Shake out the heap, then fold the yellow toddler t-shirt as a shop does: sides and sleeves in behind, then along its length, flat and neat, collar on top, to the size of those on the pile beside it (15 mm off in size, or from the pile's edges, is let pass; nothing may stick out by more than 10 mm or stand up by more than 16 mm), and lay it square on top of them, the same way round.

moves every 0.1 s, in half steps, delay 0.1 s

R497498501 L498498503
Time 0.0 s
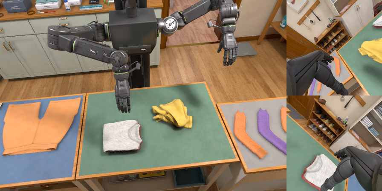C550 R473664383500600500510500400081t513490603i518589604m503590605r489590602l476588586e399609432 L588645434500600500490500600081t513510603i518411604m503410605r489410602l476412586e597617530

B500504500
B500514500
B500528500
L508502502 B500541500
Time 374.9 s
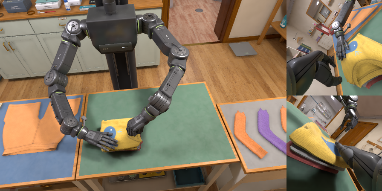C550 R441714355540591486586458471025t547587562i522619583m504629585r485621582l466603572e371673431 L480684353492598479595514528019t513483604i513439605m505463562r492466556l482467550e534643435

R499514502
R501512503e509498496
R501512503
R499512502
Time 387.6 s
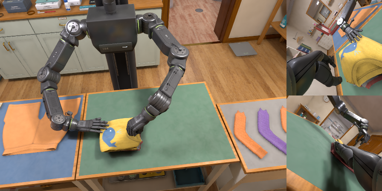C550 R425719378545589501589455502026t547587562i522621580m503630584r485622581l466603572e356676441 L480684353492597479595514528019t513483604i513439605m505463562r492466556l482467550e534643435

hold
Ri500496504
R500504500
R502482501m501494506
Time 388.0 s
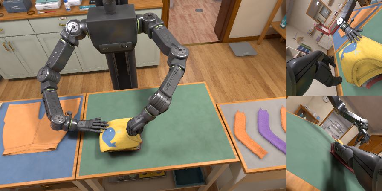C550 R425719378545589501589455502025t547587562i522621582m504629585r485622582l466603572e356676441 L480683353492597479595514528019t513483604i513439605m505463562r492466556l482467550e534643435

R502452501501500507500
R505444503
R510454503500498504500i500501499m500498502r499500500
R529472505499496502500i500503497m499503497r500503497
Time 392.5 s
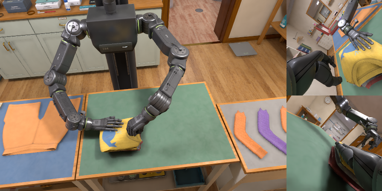C550 R444719380545589503589455506025t546587562i523620581m504629585r485622582l466603572e366678437 L481683353492597479595514528019t513483604i513439605m505463562r492466556l482467550e534643435

R498472503500500504500
R501456503
R507456504500500504500r500499501
R518468505500500504500i500502499m500501498r500502498l500499500
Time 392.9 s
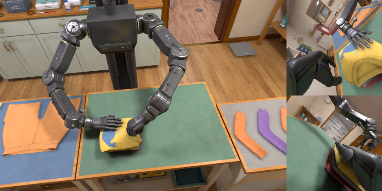C550 R443714380544590503590456506022t546587562i522617585m504626589r485619584l467602573e364677437 L480684353492598479595514528019t513483604i513439605m505463562r492466556l482467550e534643435

R536480506501500507500i500503497m500503497
R555486508m500503497
R575490510501500507500i500502497m500502498r501501499l500503497
R571494512i500502497
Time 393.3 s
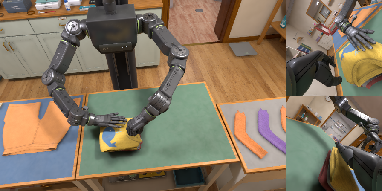C550 R450711381541591503591459506024t546587562i522618584m504628586r485621582l467600575e366675435 L480683353492598479595514528019t513483604i513439605m505463562r492466556l482467550e534643435

R548494508e527492485
Rl500500499
Rl500500499
Rl499500500
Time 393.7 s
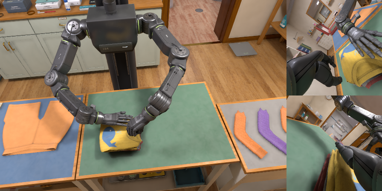C550 R458710382539592503592461506024t546587562i522619584m504629586r485621582l467602573e371674432 L481683353492597479595514528019t513483604i513439605m505463562r492466556l482467550e534643435

Rl500499501
Rl500499500
Rl500501499
R499504502l499502497
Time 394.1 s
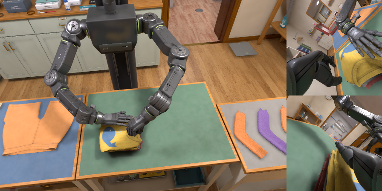C550 R458710382539592503592461506024t546587562i522619584m504629586r485621582l467601574e371673432 L481684353492597479595514528019t513483604i513439605m505463562r492466556l482467550e534643435

R499508502
R501512503
R501512503l500499500
R499514502l500502497
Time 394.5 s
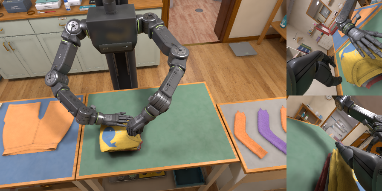C550 R458712382539592503592461506024t546587562i522619584m504629586r485621582l467601574e371674432 L480684353492597479595514528019t513483604i513439605m505463562r492466556l482467550e534643435

R499514502498502499500
R499512502
R499512502
R499512502
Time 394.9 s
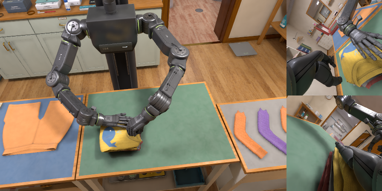C550 R458714382539592502592461505024t546587562i522619584m504629586r485621582l467601574e371675433 L480684353492597479595514528019t513483604i513439605m505463562r492466556l482467550e534643435

R501512503
R502512501l500499501
R500512500501500498500l500502498
R499514502
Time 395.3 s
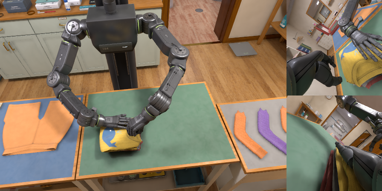C550 R458717382540592502592460505024t546587562i522619583m504629586r485621582l467601575e372677433 L481683353492597479595514528019t513483604i513439605m505463562r492466556l482467550e534643435

R501514503i500502497
R501514503498500499500l500500499
R499512502t501500500i500502497l500500499
R499510502i500502497
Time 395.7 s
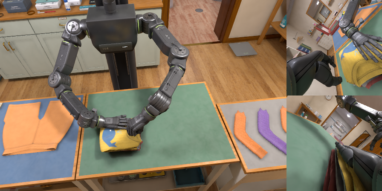C550 R458719382541591502591459505026t546587562i522622580m504629585r485622582l467603572e373678434 L480683353492597479595514528019t513483604i513439605m505463562r492466556l482467550e534643435

hold
Ri501500498
Ri501499499
Rt499500500i501499499m500499502
R501492503i500500498r499499501l500500501
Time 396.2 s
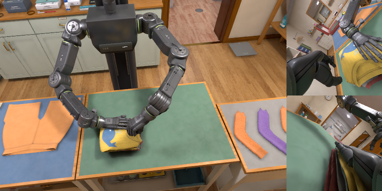C550 R458719382542591502591458505027t547587562i523623578m504630584r486622581l467603571e373678434 L480683353492597479595514528019t513483604i513439605m505463562r492466556l482467550e534643435

R501464503i500500497m500498502
R500448500501502503500i501501496m500499500r499499502
R498450499501504503500i500499499m500500499r500500501l499500500
R497468494500508500500i500499503m500501499r501500500l499501499
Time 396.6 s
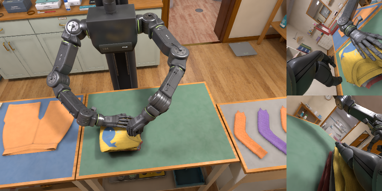C550 R458714381541591502591459505026t546587562i523623576m504628586r484622582l467604572e372677433 L480684353492598479595514528019t513483604i513439605m505463562r492466556l482467550e534643435

R495480481500512500500i499498504
R492488466500516500500
R486492451500518500500i500498502r500499500e511486485
R482494437500518500500r499502497
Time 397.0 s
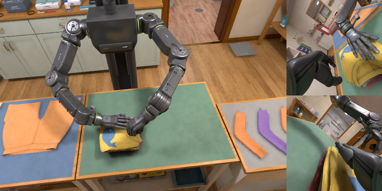C550 R457710377540592499591460498025t546587562i522621580m504629585r486619585l466604571e371675432 L480683353492597479595514528019t513483604i513439605m505463562r492466556l482467550e534643435

R480494425499518502500
R478494412499516502500
R476496400499516502500r500503496
R477496409499514502500
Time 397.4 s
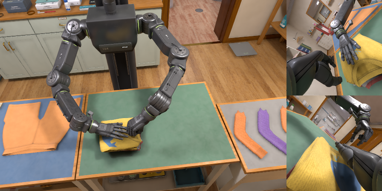C550 R453710363540592496591460488025t546587562i523620581m504629585r485619585l466604570e375672429 L480683353492597479595514528019t513483604i513439605m505463562r492466556l482467550e534643435

R485498444499510502500
hold
hold
hold
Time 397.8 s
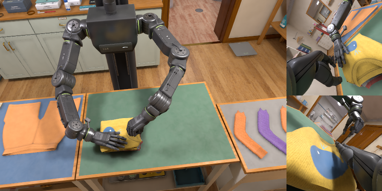C550 R451710353539592494590461484025t546587562i523620581m504629585r485619585l466604570e385668425 L481684353492597479595514528019t513483604i513439605m505463562r492466556l482467550e534643435

hold
R501500503
R500504504
R500508504499500497500
R497512505
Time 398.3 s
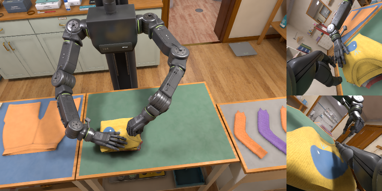C550 R451710353539592493590461483025t546587562i523620581m504629585r485619585l466604570e385668425 L481684353492598479595514528019t513483604i513439605m505463562r492466556l482467550e534643435

R497512505
R499514506
R499512506498502499500
R501512507r500499500
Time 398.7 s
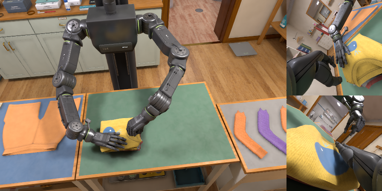C550 R451712353540591493590459484025t546587562i523620581m504629585r485619585l466604570e385670426 L480684353492597479595514528019t513483604i513439605m505463562r492466556l482467550e534643435

R498510508r500502497
R500512509
R498512508
R501512507
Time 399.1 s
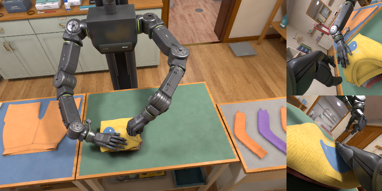C550 R451715354540591492590459483025t546587562i523620581m504629585r486619586l466604570e385671427 L480683353492597479595514528019t513483604i513439605m505463562r492466556l482467550e534643435

R499510506r500503496
R499512506r500500499
R499512506r499503495
R499514506r499501498
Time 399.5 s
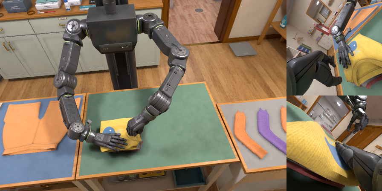C550 R451717355540591492590459483025t546587562i523620581m504629585r486620585l466604570e385672427 L481683353492597479595514528019t513483604i513439605m505463562r492466556l482467550e534643435

R499514506i500500501m500499501r499503494
R500514504t501500500r500501497
Rm500498502r500501496
Ri500498503m500497503r500501496
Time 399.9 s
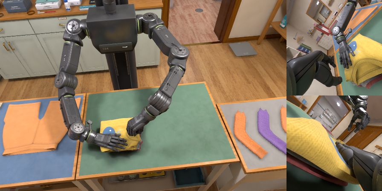C550 R451718355541591492589458483026t546588562i522622580m503631583r485622582l466604570e386673428 L480683353492597479595514528019t513483604i513439605m505463562r492466556l482467550e534643435

R499498502t501499501m501497504r500501495
Ri500498502m501496504r500500497
Rm501496505r500500501
Rr500499504
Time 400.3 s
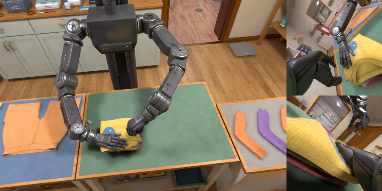C550 R451718355541591492589458483026t547587562i522621581m504630584r485623577l466604570e386673427 L480684353492597479595514528019t513483604i513439605m505463562r492466556l482467550e534643435

Rm500497504
Rr500498503
Rt500500501m500497504r500499502
R500500504i501500499
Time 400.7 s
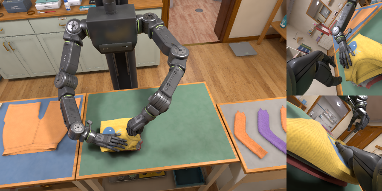C550 R451718355541591492589458483025t547587562i522620582m504629585r485622580l466604570e386673427 L480683353492597479595514528019t513483604i513439605m505463562r492466556l482467550e534643435

R500478504i501500499m500496504
R500454504i501500498m500496503
R510448503502500505500i501501497m500498501
R522458505502502508500i500502496
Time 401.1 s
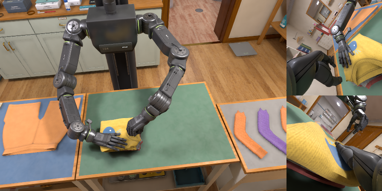C550 R451715355541591492589459483023t547587563i523619583m504626589r485622582l466604570e384672427 L481684353492598479595514528019t513483604i513439605m505463562r492466556l482467550e534643435

R548474508501504510500t500500499i500502497m500503497
R569484511501504510500
R560490511501504507500m500502498
hold
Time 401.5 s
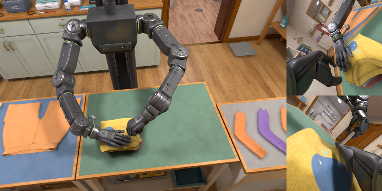C550 R458710356536593492591464481024t547587562i523619584m504628586r485622582l466604570e385670426 L480683353492597479595514528019t513483604i513439605m505463562r492466556l482467550e534643435

hold
R501498503500500500500
R499498502
hold
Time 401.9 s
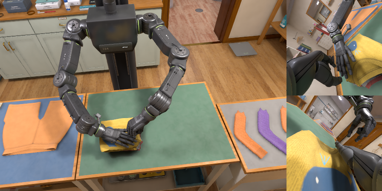C550 R462709356534594492592465480024t547587562i523619584m504628586r485622582l466604570e387669425 L480683353492597479595514528019t513483604i513439605m505463562r492466556l482467550e534643435

hold
R500502504
R498508503
R499512502501500498500
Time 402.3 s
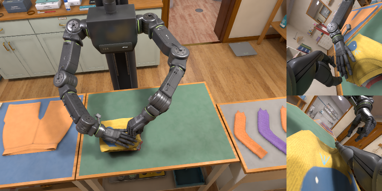C550 R462709356534594492592465480024t547587562i523619584m504628586r485622582l466604570e387669425 L481684353492597479595514528019t513483604i513439605m505463562r492466556l482467550e534643435

R499512502
R500512504
R499512506498500499500
R499512506
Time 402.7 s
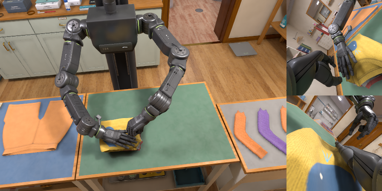C550 R462712356535594493591465480024t547587562i523619583m504628586r485622582l466604570e388670425 L481684353492597479595514528019t513483604i513439605m505463562r492466556l482467550e534643435

R499512506
R499512506
R499512506
R498512503
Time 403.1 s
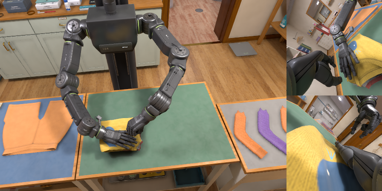C550 R462714357535593492591464480024t547587562i523619583m504628586r485622582l466604570e388671426 L481684353492597479595514528019t513483604i513439605m505463562r492466556l482467550e534643435

R498512503
R498512503
R500512504
R500512504
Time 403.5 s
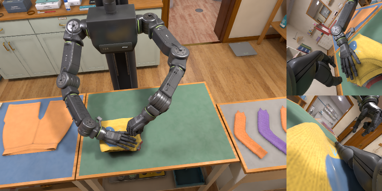C550 R462717357535593492591464480025t547587562i523619583m504629585r485622581l466604570e389672427 L481684353492597479595514528019t513483604i513439605m505463562r492466556l482467550e534643435

R500512504r501499501
Rr501498502
Ri500501498m500499502
Ri500502497m500498503r501497503
